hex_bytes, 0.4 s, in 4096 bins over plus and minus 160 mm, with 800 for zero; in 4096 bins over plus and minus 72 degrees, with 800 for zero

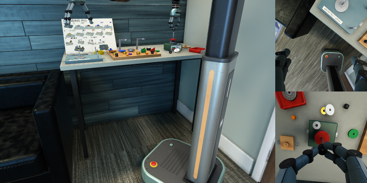R 309 87 1566, 0 100 1, -88 1 -47, 10, tips 0 -14 145, 12 13 146, -12 14 146. L -310 19 1005, 0 100 0, 62 0 79, 126, tips 0 75 145, 12 -74 147, -12 -74 147. Base. Camera 1124, 0 39 92, 100 1 0

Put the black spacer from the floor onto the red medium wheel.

806806A4A800800800FFF800800800800800800800800800800800800800800800000800800800800800800800800800800800800
